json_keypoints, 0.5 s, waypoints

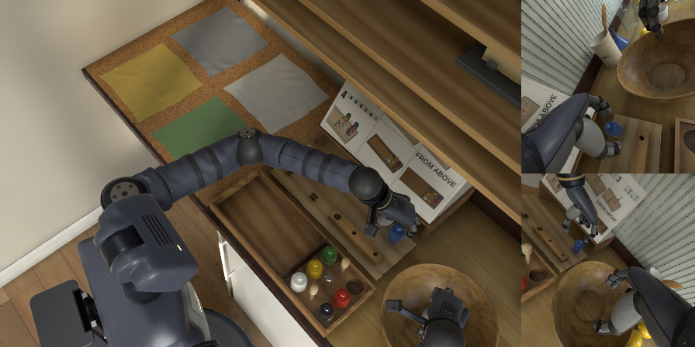R 574 -275 203, 0 0 -100, 87 50 0, 69, tips 15 5 124, 24 89 125, 6 89 126, -10 40 66, -21 39 59. L 641 -52 147, -1 0 -100, -84 54 1, 55, tips 15 -12 124, 24 -82 125, 6 -82 125, -10 -40 66, -21 -39 60. Base. Camera 113 -374 1332, 22 45 -87, 90 -44 0
{"right": {"points": [574.0, -275.5, 322.8, 535.2, -297.7, 202.8, 612.7, -253.0, 202.8], "thumb": [14.6, 4.6, 124.3], "index": [23.8, 89.0, 125.4], "middle": [6.1, 89.2, 125.6], "ring": [-10.1, 40.3, 65.9], "little": [-21.2, 39.0, 59.2]}, "left": {"points": [642.3, -52.4, 266.9, 609.6, -32.3, 147.3, 672.6, -72.4, 146.6], "thumb": [15.0, -12.2, 124.5], "index": [24.0, -81.9, 125.3], "middle": [5.9, -81.8, 125.2], "ring": [-9.9, -40.5, 66.1], "little": [-21.5, -38.7, 59.6]}, "base": [0.0, 0.0, 0.000]}

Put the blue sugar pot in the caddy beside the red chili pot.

{"right": {"points": [574.0, -275.6, 322.8, 535.0, -297.8, 202.8, 612.7, -253.0, 202.8], "thumb": [14.6, 4.5, 124.3], "index": [23.7, 88.4, 125.3], "middle": [6.0, 88.7, 125.6], "ring": [-10.1, 40.4, 65.2], "little": [-20.9, 39.1, 59.4]}, "left": {"points": [683.9, -38.0, 238.4, 651.7, -18.3, 118.4, 715.5, -58.2, 118.4], "thumb": [15.1, -12.5, 124.5], "index": [24.0, -81.6, 125.3], "middle": [5.8, -82.0, 125.3], "ring": [-10.0, -40.6, 65.8], "little": [-21.0, -39.1, 59.4]}}
